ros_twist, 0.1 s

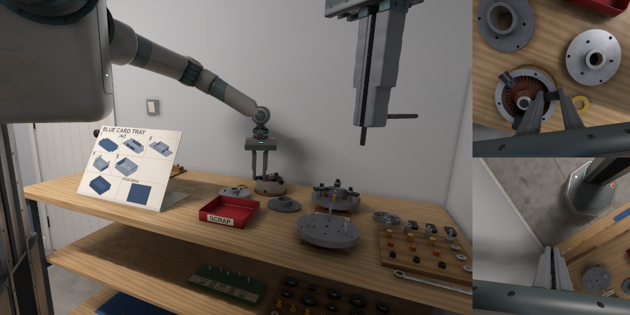R 426 -358 371, 0 0 -100, -6 100 0, 4. L 655 394 64, -1 0 -100, -95 32 1, 30. Base. Camera 167 -599 390, 35 91 -21, 93 -36 1

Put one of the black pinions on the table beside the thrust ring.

right_twist: {linear: {x: 0.000, y: 0.000, z: 0.000}, angular: {x: 0.00, y: 0.00, z: 0.00}}
right_gripper: {position: 0.000}
left_twist: {linear: {x: 0.000, y: 0.008, z: 0.043}, angular: {x: 0.00, y: 0.00, z: 0.00}}
left_gripper: {position: 0.000}
cmd_vel: {linear: {x: 0.000, y: 0.000}, angular: {z: 0.00}}
